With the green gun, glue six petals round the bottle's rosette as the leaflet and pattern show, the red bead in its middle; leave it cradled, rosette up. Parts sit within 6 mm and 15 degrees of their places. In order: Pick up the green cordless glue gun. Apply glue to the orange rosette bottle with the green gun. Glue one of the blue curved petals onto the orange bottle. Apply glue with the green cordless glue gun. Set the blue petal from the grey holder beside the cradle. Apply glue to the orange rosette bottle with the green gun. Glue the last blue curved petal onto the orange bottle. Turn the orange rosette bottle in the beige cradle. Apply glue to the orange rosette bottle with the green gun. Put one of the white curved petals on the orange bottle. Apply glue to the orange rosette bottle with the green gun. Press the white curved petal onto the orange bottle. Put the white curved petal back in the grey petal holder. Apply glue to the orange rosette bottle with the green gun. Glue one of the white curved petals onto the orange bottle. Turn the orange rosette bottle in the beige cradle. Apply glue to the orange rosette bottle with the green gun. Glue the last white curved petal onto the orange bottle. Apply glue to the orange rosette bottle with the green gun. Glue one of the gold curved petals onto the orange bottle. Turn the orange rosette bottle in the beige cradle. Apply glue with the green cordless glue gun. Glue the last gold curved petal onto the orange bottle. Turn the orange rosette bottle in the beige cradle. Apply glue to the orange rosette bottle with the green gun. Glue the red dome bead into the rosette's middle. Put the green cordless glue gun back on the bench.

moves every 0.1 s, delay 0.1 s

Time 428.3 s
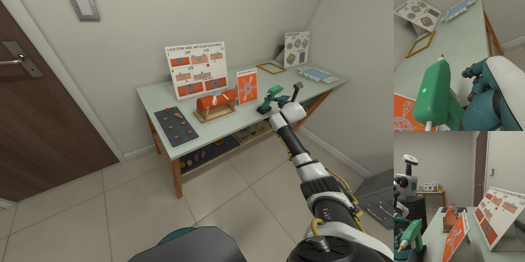C548 R619595401472538588596504529071t515488623i515605624m506543575r490540568l479538562e603595273

R494486497499501497500t501516500i500488501
R486473496497502493500t500514498i500488501l500501498
R474457494495504489500t500510492i500493498
R461450491492504487500t501512485i500491489
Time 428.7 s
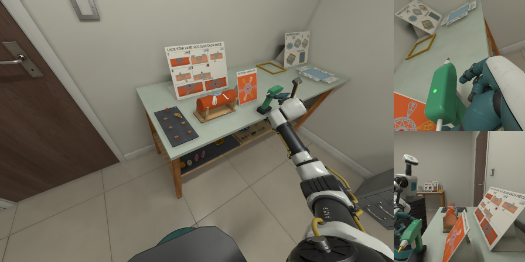C548 R616589400476542588596499527047t514505623i515591626m506543575r490540566l478539560e602594273

R447457489489502487500t502510485i500489483
R438475490485499490500t501511490i501490484
R430494493481495494500i501491492
R424505495478493497500t501508498i500498503m500500499l501500499
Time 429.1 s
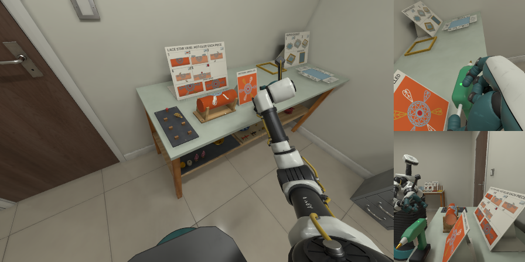C548 R596576397485559580596489527027t516519607i516578609m506543575r490540566l478539560e589598284

R421508494474492498500t500500499i500501501m500500499l501500500
R421505492472491498500t500504499i501493497r500500499l500500499
R420502489472490498500t501511497i503483491m500500497r500500497l500500498
R420504489473488497500t500497501i500498499m500500499r500500499l500500499
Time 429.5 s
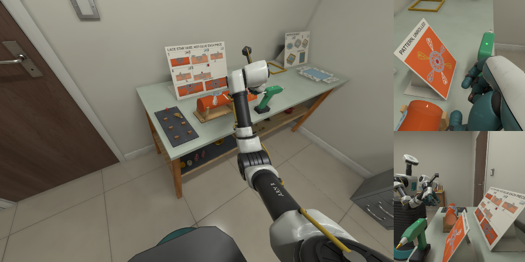C548 R565580394479582552592498540019t516523606i517572608m506543574r490540565l479539559e558598299

R421506490475487495500t500496501m500500501r500500501l500500501
R421508492478485493500
R421508493481484490500
R421509494484482489500t500499500
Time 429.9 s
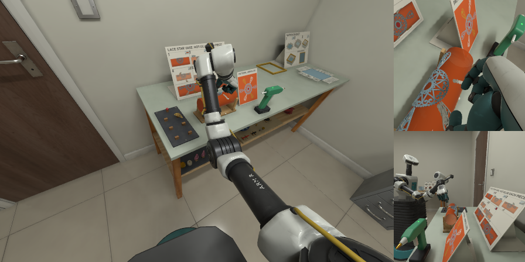C548 R534584390479596518583508555021t516522606i517572608m506543574r490540566l478539559e530588304

R421513494487481488500
R425521494490480487500
R429532492492480487500
R438540491494482488500
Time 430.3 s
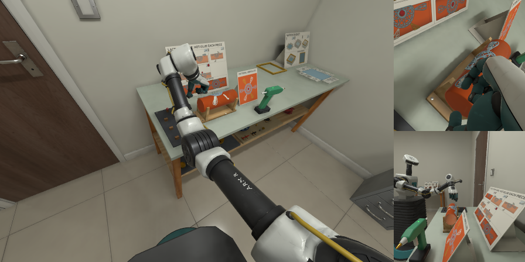C548 R504592387495600497567506574022t516521606i516573608m506543574r490540566l478539560e510578302

R451545490495485491500
R466541490497489493500
R481531493498494496500
R491518496
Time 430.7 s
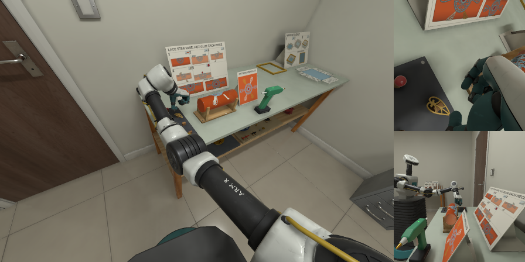C548 R487609384509599490553504585022t516521606i516573608m506543574r490540566l478539560e501578296

R497506498500499500500
hold
hold
hold
hold
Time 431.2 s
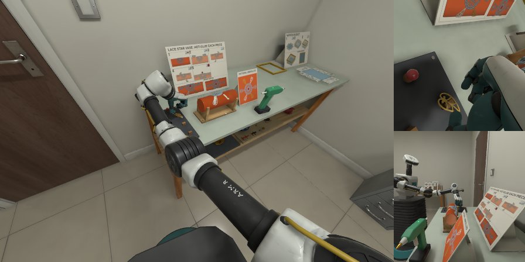C548 R486612384509599490552504586022t516521606i516573608m506543574r490540566l478539560e500579295

hold
R501499498
hold
hold
R500498499
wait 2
R500501499
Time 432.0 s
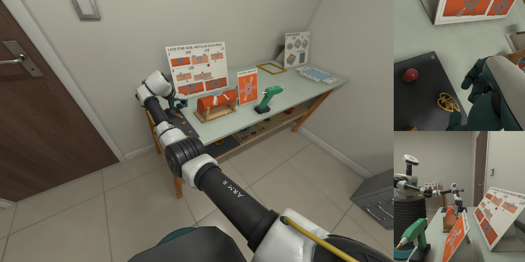C548 R486612384509599490552504586022t516521606i516573608m506543574r490540566l478539560e500579295

R500505499t500502500i500497500
R500510499499501500500i500498499
R500513500t500501500
R500512500t500501500i500498499
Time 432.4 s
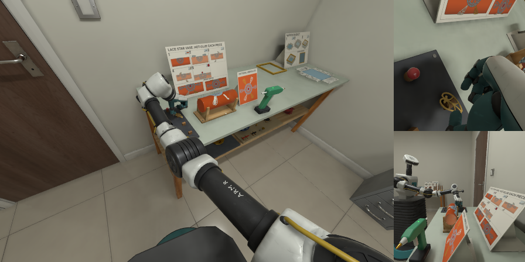C548 R486615384509599489552504585020t516522606i517571608m506543574r490540566l478539560e500580295

R500509499t501500500i500499500
R500504498t500501500i500499500
Ri500501500
hold
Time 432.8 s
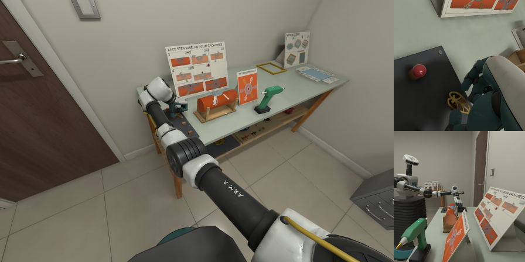C548 R486619384509599489552505585018t517523606i517569607m506543574r490540566l478539560e501580295

Rt500502500i500498500
R499498499t501505500i501496501
hold
Ri501495500
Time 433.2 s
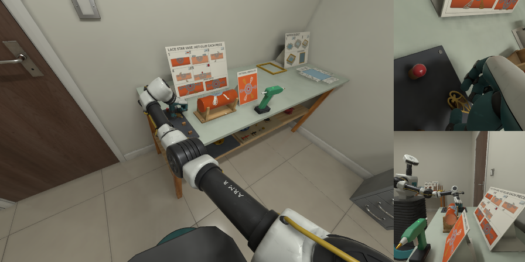C548 R486619384509599489552505585015t517526606i517568607m506543574r490540566l478539560e501580295

Ri500495500
Rt500497500i500499500
Rt500499499i500498498m500500499r500500499l501500499
Rt500500499i500499498m500500497r500500497l501500497
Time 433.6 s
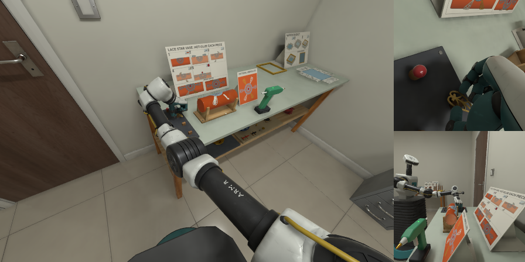C548 R486619384509599489552505585011t517528606i518565608m506543574r490540566l478539560e501580295

Rt500502499i500497499
Rt500502500m500500497r500500497
Rm500500497r500501498l500501498
Rr500501498
